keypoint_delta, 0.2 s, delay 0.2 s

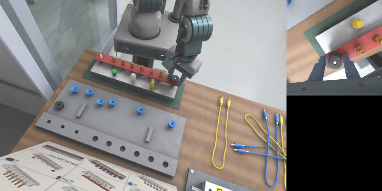R 167 524 401, 0 100 1, -74 0 68, 37. Camera 588, 8 85 52, 100 -9 0

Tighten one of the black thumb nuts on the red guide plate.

R499500500516500545486501456
